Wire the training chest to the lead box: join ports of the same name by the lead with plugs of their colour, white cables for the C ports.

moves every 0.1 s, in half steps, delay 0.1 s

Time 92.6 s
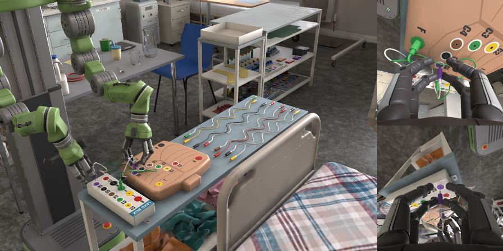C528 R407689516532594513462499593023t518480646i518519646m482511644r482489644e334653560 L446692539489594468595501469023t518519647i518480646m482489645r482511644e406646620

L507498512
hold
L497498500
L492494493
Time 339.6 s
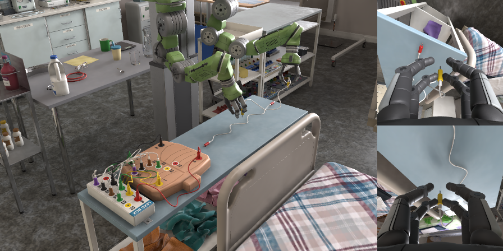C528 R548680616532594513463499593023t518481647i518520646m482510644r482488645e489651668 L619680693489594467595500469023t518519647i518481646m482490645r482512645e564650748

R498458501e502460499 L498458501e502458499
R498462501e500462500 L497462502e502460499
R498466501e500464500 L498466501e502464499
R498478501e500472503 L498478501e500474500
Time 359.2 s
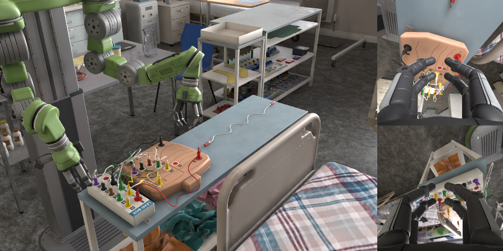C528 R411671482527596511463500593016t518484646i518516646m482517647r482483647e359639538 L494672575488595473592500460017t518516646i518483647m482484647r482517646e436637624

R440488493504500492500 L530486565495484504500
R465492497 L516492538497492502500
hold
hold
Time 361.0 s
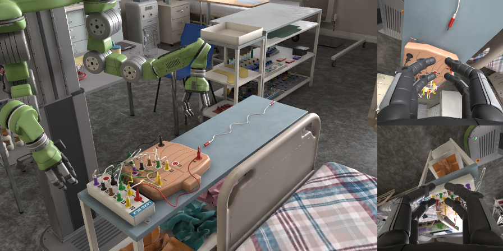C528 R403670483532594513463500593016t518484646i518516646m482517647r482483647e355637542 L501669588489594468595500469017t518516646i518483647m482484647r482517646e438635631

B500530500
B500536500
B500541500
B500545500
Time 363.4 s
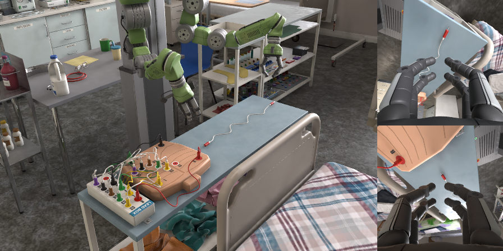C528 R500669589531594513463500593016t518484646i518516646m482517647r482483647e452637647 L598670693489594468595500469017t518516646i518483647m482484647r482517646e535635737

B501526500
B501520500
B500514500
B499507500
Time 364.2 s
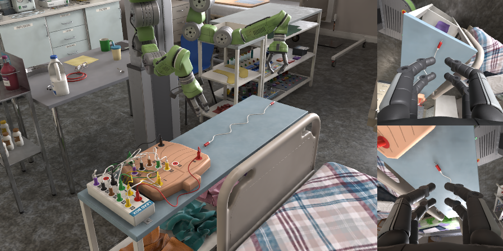C528 R506670595531594513463500593016t518484646i518516646m482517647r482483647e459637654 L604669700489594468595500469017t518516646i518483647m482484647r482517646e542635744

hold
hold
hold
hold
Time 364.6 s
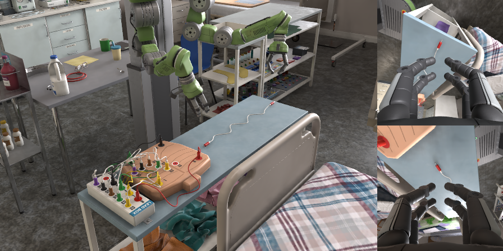C528 R507670596531594513463500593016t518484646i518516646m482517647r482483647e459637654 L605670700489594468595500469017t518516646i518483647m482484647r482517646e542635744

hold
R502510503489496516500t500495500i500505500m500505500r500495500
R509522506475490534500t500489500i500511500m500510500r500490500
R514530509467486545500
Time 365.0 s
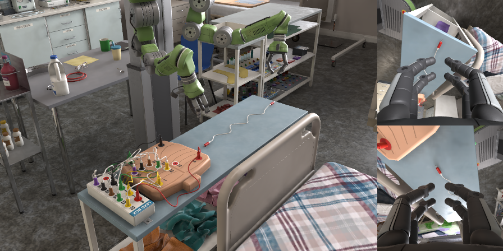C528 R507672596519598505459503591026t518479646i518521646m482521647r482479647e461637656 L604670700489594468595500469017t518516646i518483647m482484647r482517646e542635744

R516536511462484552500i500506500
R517538512460484556500
R517538512460484556500
R518542514458484554500
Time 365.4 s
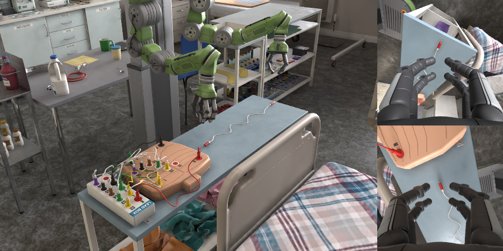C528 R509679597484597481448508585037t518473646i518527647m482526647r482473647e466639661 L605670700489594468595500469017t518516646i518483647m482484647r482517646e542635744

R518544514458484554500
R518546514460484556500
R518546514460484556500
R518546514462484552500
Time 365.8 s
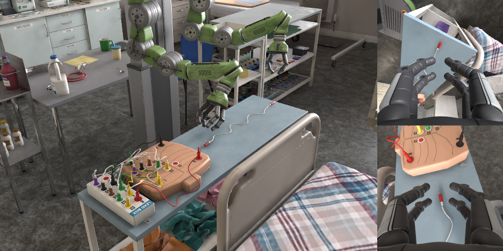C528 R513689599451571450434507575038t518473646i518527647m482527647r482473647e474643666 L604670700489594468595500469017t518516646i518483647m482484647r482517646e542635744

R515542513465484547500
R510534510472488536500
R506526508479492526500
R501514504490494513500
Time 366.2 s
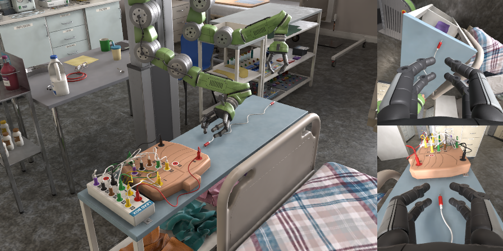C528 R516696601438538431426501567038t518473646i518527647m482527647r482473647e484647667 L605670700489594468595500469017t518516646i518483647m482484647r482517646e542635744

hold
hold
hold
hold
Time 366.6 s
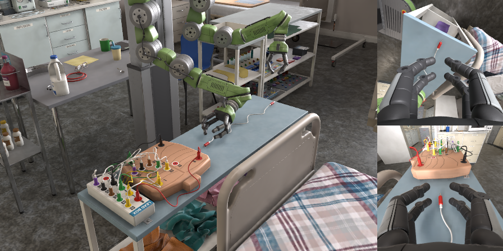C528 R516697601439534429424500565038t518473646i518527647m482527647r482473647e486647668 L604670700489594468595500469017t518516646i518483647m482484647r482517646e542635744

R497500500
R496500498
hold
R497498500
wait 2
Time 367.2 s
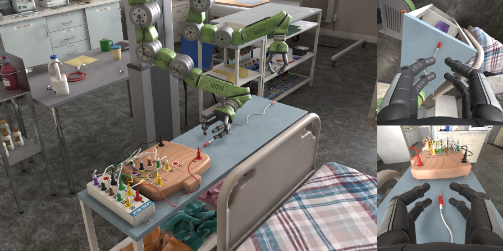C528 R516698601439535429424500565038t518473646i518527647m482527647r482473647e486648668 L605670700489594468595500469017t518516646i518483647m482484647r482517646e542635744

R490510493500498500500t500505500i500495500m500494500r500505500
R483522485500494500500t500511500i500490500
R483526485500494500500t500507500i500495500m500494500r500505500
R487524490500496500500t500505500i500495500m500494500r500505500
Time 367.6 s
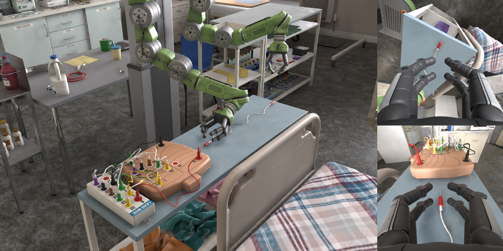C528 R514701598440534427423500563022t518481646i518520647m482521647r482478647e484650668 L605670700489594468595500469017t518516646i518483647m482484647r482517646e542635744

R492520496t500502500i500497500r500505500
R497518500t500504499i500493498m500493498r500506498
R500512500t500512495i500482493m500482492r500518493
R498506501t500500501i500500501m500500499r500501500
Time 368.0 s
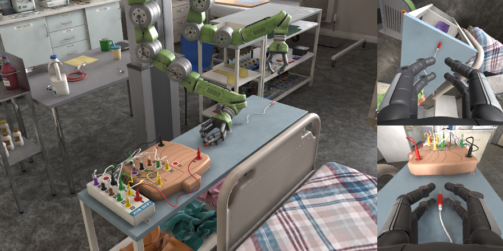C528 R513705597441534427422500563008t518487645i518512644m482512645r482487645e484651667 L605670700489594468595500469017t518516646i518483647m482484647r482517646e542635744

Rt500496502i500505502m500505502
R496502501m500506503r500495503
Rm500505502
Rr500496502
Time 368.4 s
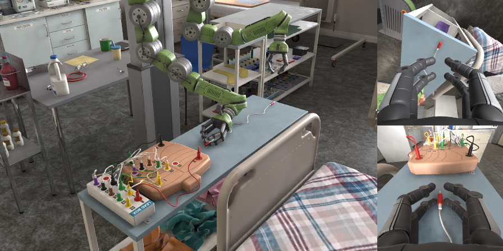C528 R513705598441534427422500563016t518484647i518516646m482515646r482485646e484651667 L605670700489594468595500469017t518516646i518483647m482484647r482517646e542635744

Rt500497500i500502500m500500501r500501500
Ri500503500m500479490r500520490
hold
Rm499483492r500515493
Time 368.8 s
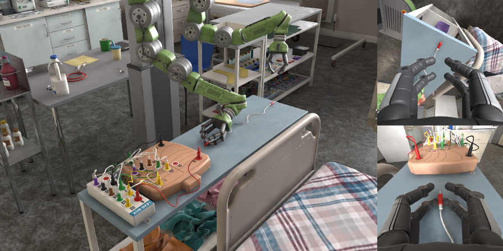C528 R513706597441534427422500563021t518481647i518519646m482512645r482489644e484651667 L605670700489594468595500469017t518516646i518483647m482484647r482517646e542635744

Rm498484493
Rm498485493
Rm498485493
Rm497485493
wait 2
R498474501504500495500 L496508495514504492500t500504500i500497500m500496500r500503500
R501448504510504487500 L493518490529508483500t500510500i500491500m500491500r500509500
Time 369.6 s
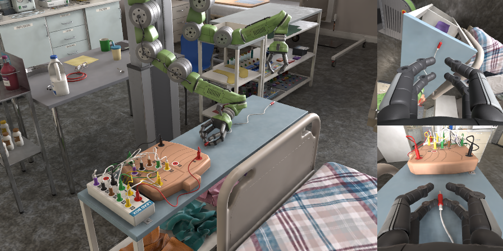C528 R513704598442536427422500563022t518481647i518519646m482512645r482489644e483651668 L605671700491596472595499467018t518517646i518483647m482483647r482517647e542636743

R503442508519510473500 L489524486542510476500t500510500i500490500m500490500r500510500
R506450511528514461500e487484500 L487528483549510472500r500507500e480516467
R507450512535516453500 L485530481553512470500e477512467
R508450514538516451500 L485532481553512470500i500499500e479520466
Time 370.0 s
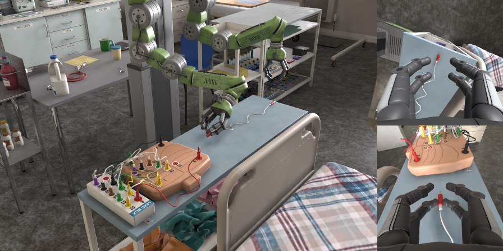C528 R515693600450564442429508570022t518481647i518519646m482512645r482489644e476647668 L603677697510599507591494458038t518527646i518473647m482474647r482527647e538639736

R509450516540516450500e476464488 L485534481551512468500
R508452517540516450500e475466487 L485538481551512468500
R508452517538518448500e476474485 L487538480553512470500e490524477
R509456518538518448500 L485538481553512470500
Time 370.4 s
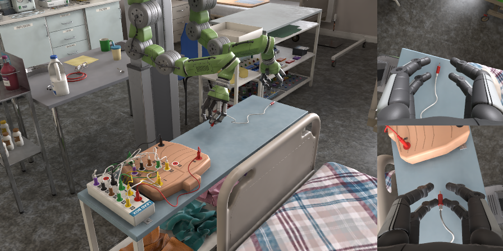C528 R518683605476592470442511581022t518481647i518519646m482512645r482489644e470640665 L601685694534584542585492447038t518527646i518473647m482473647r482527647e534646728

R511456517540516450500 L485538481551512468500
R510460520540516450500 L485542481550514470500
R510462520536516452500 L487540483547512472500
R509468518533514457500 L486534485542510476500
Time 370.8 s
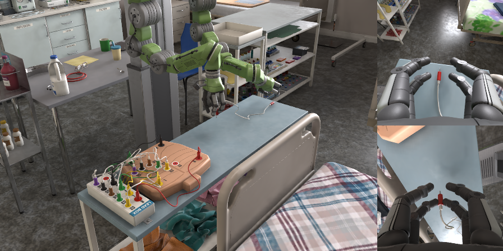C528 R522674610512599499456506590022t518481647i518519646m482512645r482489644e465640662 L599693690554553565578496437038t518527646i518473647m482473647r482527647e531650718

R508474514527510467500e491506492 L490526490533508480500e498516464
R507482512522508476500e495498494 L492520493522506486500e499512473
R502490509512506486500 L496512498512504493500
R499496506504502495500
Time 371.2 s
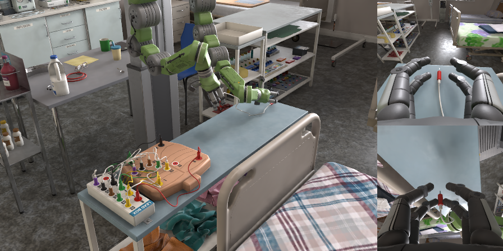C528 R524670612531594513463500593022t518481647i518519646m482512645r482489644e462641661 L597697688563534570575500433038t518527646i518473647m482473647r482527647e531651712

hold
hold
hold
hold
R501498502
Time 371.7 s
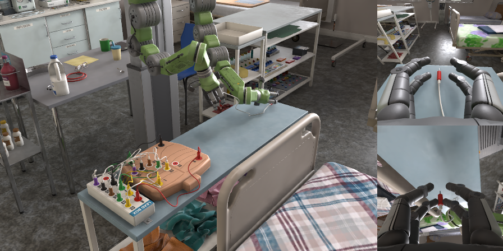C528 R524670612532594513462500593022t518481647i518519646m482512645r482489644e462641661 L597697688563534570575500433038t518527646i518473647m482473647r482527647e531651712

R502500503
R501500504
hold
hold
hold
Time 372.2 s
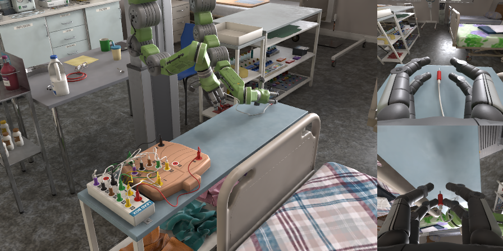C528 R524670612532594513462500593022t518481647i518519646m482512645r482489644e462641661 L597697688563534570575500433038t518527646i518473647m482473647r482527647e531651712

L506510511t500495500i500506500m500505500r500494500
L512520519t500490500i500510500r500490500
L509524518t500493500i500505500m500505500r500495500
L505524514t500496500i500505500m500505500r500495500
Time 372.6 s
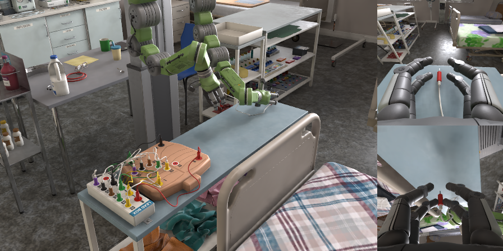C528 R524670612532594513462500593022t518481647i518519646m482512645r482489644e462641661 L599700690563534570575500434025t518520646i518479647m482477647r482521647e531652713

L503522508t500498500i500503500m500505500r500497500
L500518503t500497499i500506498m500505498r500494498
L498512501t500487495i500519492m500518492r500481492
L498506501t500497500i500505499m500505499r500496499
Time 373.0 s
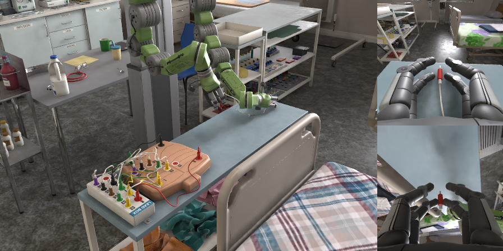C528 R525670612532594513462500593022t518481647i518519646m482512645r482489644e462641661 L599705691563534570575500433015t518516646i518485646m482483646r482515645e532653712

L500502503498500501500t500493497i500511496m500512496r500489496
Lt500507503i500490504m500496503r500507503
Lm500495503r500508503
Lm500494503r500508503
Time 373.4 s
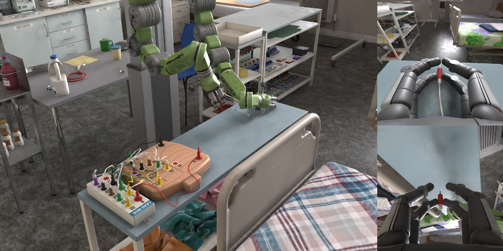C528 R524670612532594513462500593022t518481647i518519646m482512645r482489644e462641661 L599705691563534570575500433011t518515646i518488645m482486646r482514646e532653712

Lt500505501m500503501r500498501
Li500496501m500522490r500478490
hold
Li500497500m499517491r499483491
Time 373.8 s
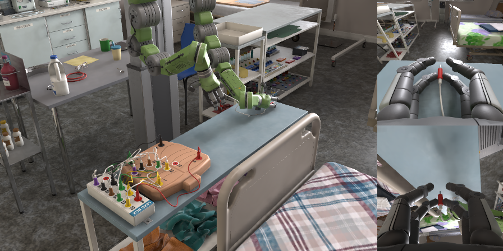C528 R524670612532594513462500593022t518481647i518519646m482512645r482489644e462641661 L599705691563534570575500433021t518519647i518483647m482489646r482512645e532653712

Lm498516492r499484492
Lm498516492r499484492
Lm498516492r499484492
Lm498516492r499484492
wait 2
R499498498e504508495 L498474501494498502500
R498498494e507510490 L497448500486496508500
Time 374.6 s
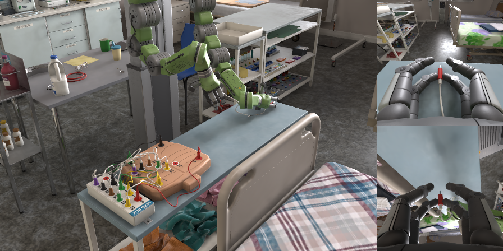C528 R524670612532594513462500593022t518481647i518519646m482512645r482489644e462641661 L599705691562535570575500434023t518520647i518480647m482489645r482511645e532653712

R497498492e504502492 L499442498469494516500e495494534
R498498494e502500496 L498450497457490523500e499492536
R498498494 L498450497449488529500
R498496491 L501448494446486531500
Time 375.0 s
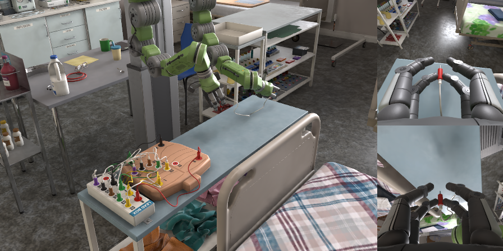C528 R524670610532594513462500593022t518481647i518519646m482512645r482489644e463642660 L599694690552560561579494439023t518520647i518480647m482489645r482511645e531651720

R497498492 L498452494446486531500
R498498494 L498452494444486532500
R498498494 L498454494444486532500
R498498494 L495456494444486532500
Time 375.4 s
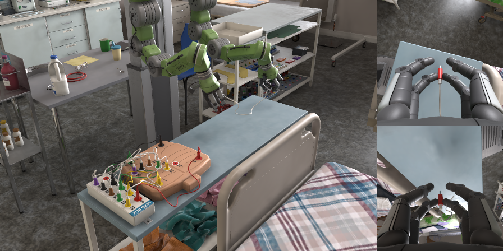C528 R524670608532594513462500593022t518481647i518519646m482512645r482489644e463641658 L598684687528590532586491450023t518520647i518480647m482489645r482511645e534645727

R498498494 L494456492444486532500
R498498497 L494458492444488532500
R498498497 L494464492447488530500
R498498497 L494468492453488528500
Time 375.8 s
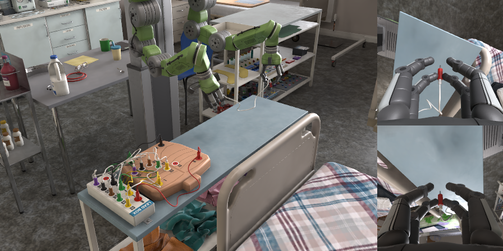C528 R524670607532594513462500593022t518481647i518519646m482512645r482489644e464641657 L596674684501599488593495463023t518520647i518480647m482489645r482511645e537637736

R499498496 L494474492463492524500
R499498496 L495480496472494516500e508506514
R498498497 L496490498484496509500
hold
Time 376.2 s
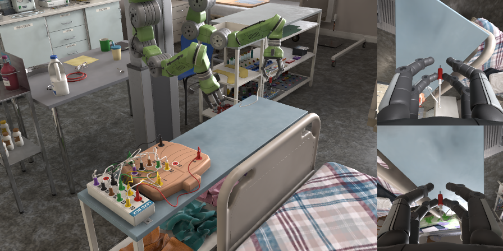C528 R524670606532594513462500593022t518481647i518519646m482512645r482489644e464641656 L595670682490594468595499469023t518520647i518480647m482489645r482511645e538636739

hold
hold
L498498501
hold
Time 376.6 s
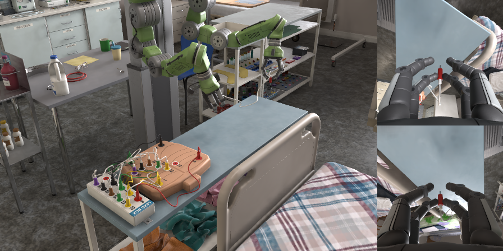C528 R523670605532594513462500593022t518481647i518519646m482512645r482489644e464641656 L595670682489594467595500469023t518520647i518480647m482489645r482511645e538637739

hold
R497498502
hold
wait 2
B500498500
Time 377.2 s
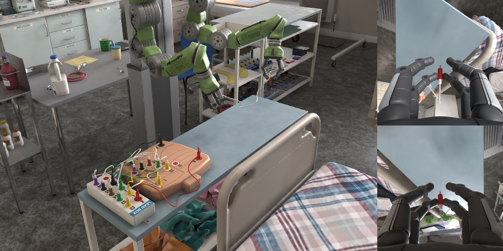C528 R523670606532594513462500593022t518481647i518519646m482512645r482489644e464641656 L595670682489594467595500469023t518520647i518480647m482489645r482511645e539637739

B499494500
B497487500
B496480500
B495473499
